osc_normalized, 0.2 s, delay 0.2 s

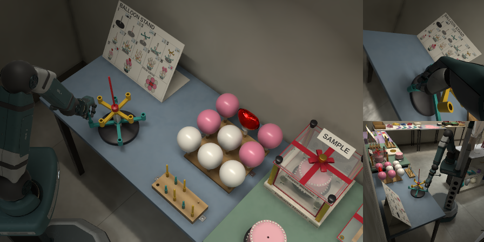R 203 439 128, -3 -1 -100, 37 93 -2, 1, tips 16 38 124, 21 53 125, 4 55 125. Base. Camera 574 -633 1597, 1 58 -82, 100 -1 1

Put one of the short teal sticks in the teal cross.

[0.000, -0.003, -0.004, 0.000, 0.000, 0.000, 1.00, 0.000, 0.000, 0.000, 0.000, 0.000, 0.000, 0.000, 0.000, 0.000, 0.000, 0.000, 0.000]
